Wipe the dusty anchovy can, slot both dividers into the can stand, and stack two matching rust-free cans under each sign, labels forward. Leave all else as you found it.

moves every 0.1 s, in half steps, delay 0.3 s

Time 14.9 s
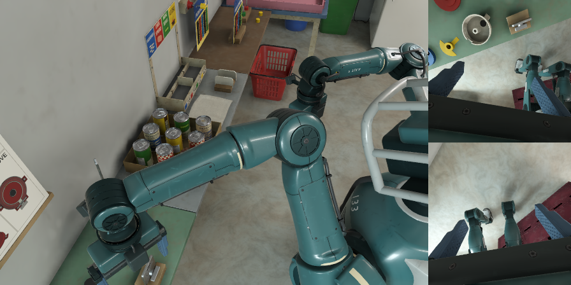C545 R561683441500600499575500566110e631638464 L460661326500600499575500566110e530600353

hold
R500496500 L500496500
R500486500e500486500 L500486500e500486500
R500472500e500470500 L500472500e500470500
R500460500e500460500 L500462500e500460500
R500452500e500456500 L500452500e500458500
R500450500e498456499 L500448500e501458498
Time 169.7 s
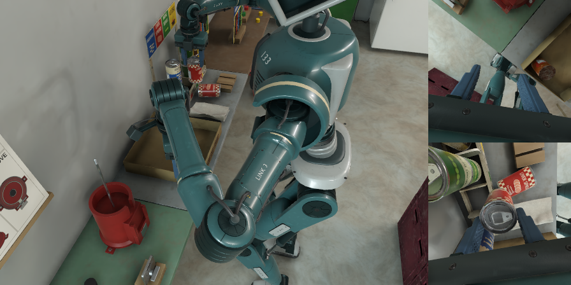C545 R474683539501600504596500473053e534635579 L474664395500600500484500599061e502628327

R464500510
R481500505
hold
hold
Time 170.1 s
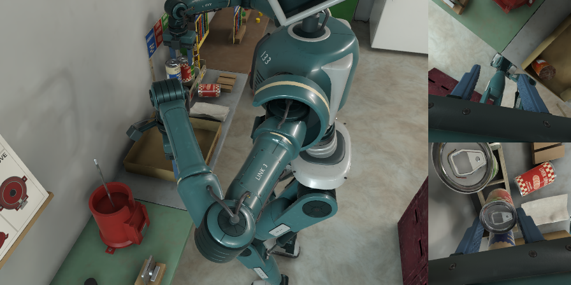C545 R464684542502600504596500473053e528635576 L474664395500600500484500599061e502628327

hold
R500498500
hold
R500506500
R502518501
R502528501
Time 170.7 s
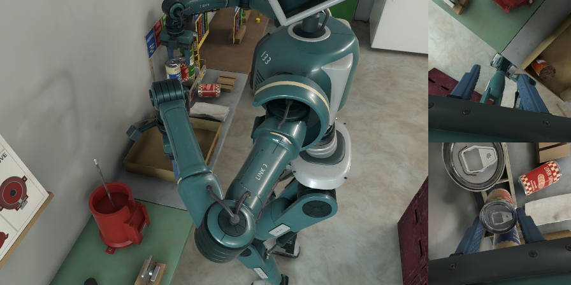C545 R464684542501600504596500473053e528635576 L474664395500600500484500599061e502628327

R500534500
R500536500
R500536500
R500534500
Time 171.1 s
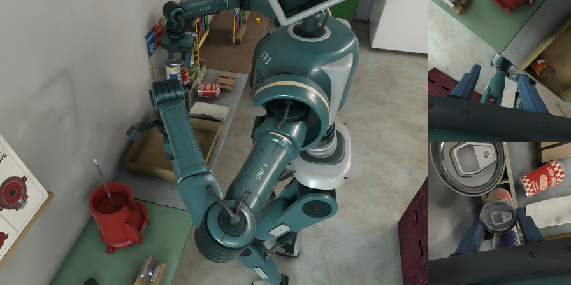C545 R464690542501600504596500473053e528638576 L474664395500600500484500599061e502628327

R500532500
R500522500
R500512500
hold
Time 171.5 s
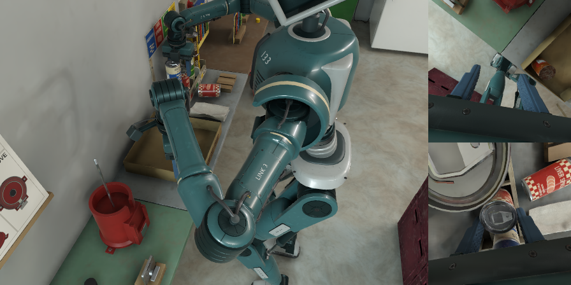C545 R464698542501600504596500473053e528641576 L474664395500600500484500599061e502628327

hold
hold
R500502500500500500513
hold
hold
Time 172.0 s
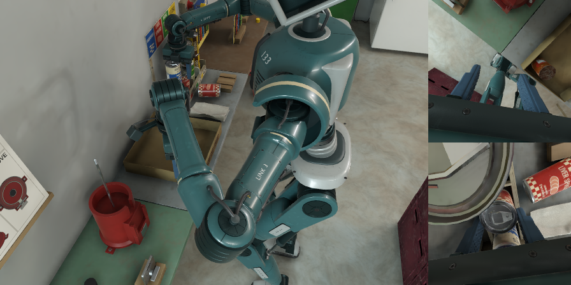C545 R464699542501600504596500473053e528641576 L474664395500600500484500599061e502628327

hold
R500492500
R500476500
R500462500
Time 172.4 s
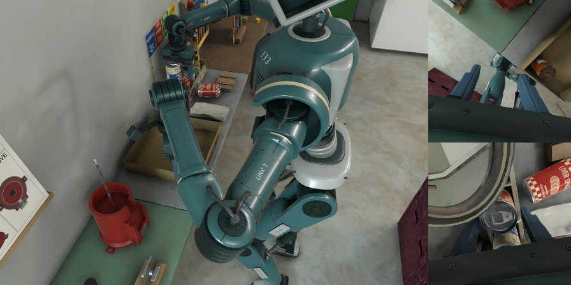C545 R464700542501600504596500473066e528641576 L474664395500600500484500599061e502628327

R500454500
R501452498
R503452500
R515460497
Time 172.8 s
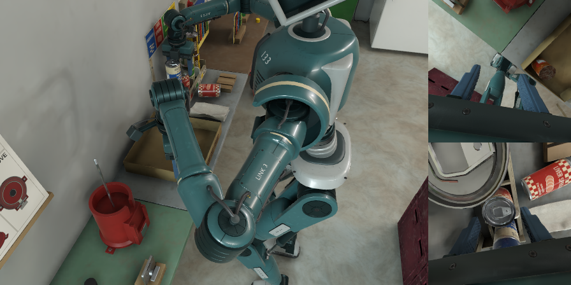C545 R464692542501600504596500473066e528639576 L474664395500600500484500599061e502628327

R539472489
R559480483
R574486479500498500500e547488521
R575496482504488501500
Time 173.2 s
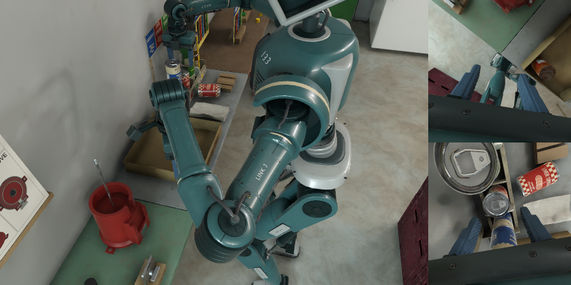C545 R468684541501600504596500473066e531636578 L474664395500600500484500599061e502628327

R563506488509470502500
R544518499518446503500
R528526506525420510500
R517530511528406516500
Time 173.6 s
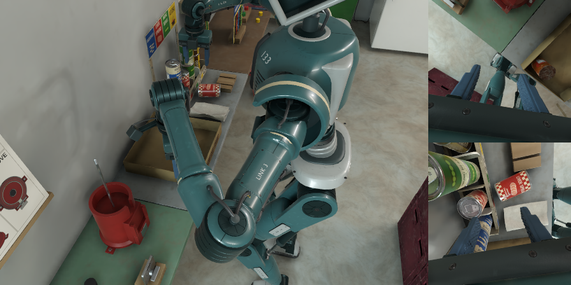C545 R483682537499600508599503484066e540634582 L474664395500600500484500599061e502628327

R513532510527404521500
R511536506524406521500
R509540505522410517500
R506546505522414514500
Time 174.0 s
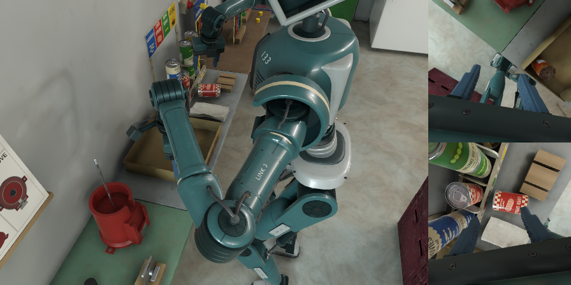C545 R488689539477595520586511549066e550635584 L474664395500600500484500599061e502628327

R505554504523412516500
R505550504519422518500
R504540501515440517500
R503524500510464510500
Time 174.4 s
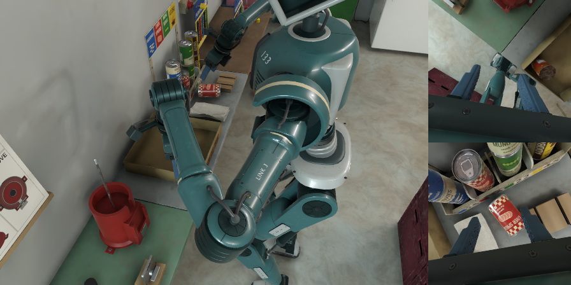C545 R489699540454588511534506594066e567636585 L474664395500600500484500599061e502628327

R500512500
R500502500499498502500
hold
R500500500500500500500
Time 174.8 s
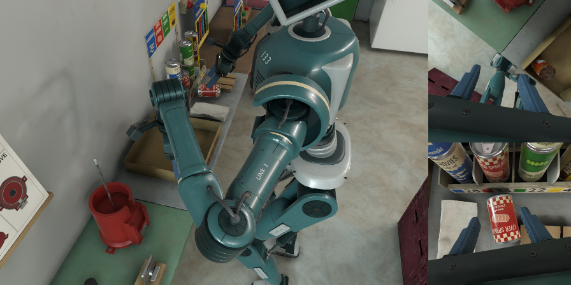C545 R490705540445583502504500600066e574634585 L474664395500600500484500599061e502628327

R497508500
R497520500
R497534500
R499544502
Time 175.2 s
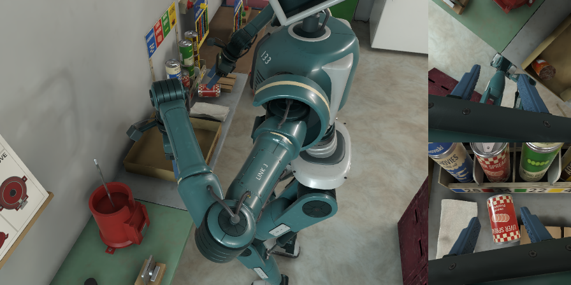C545 R490706540444583502503500600066e574635585 L474664395500600500484500599061e502628327

R497544500
R497536500
R499524502500500500476
R500512500
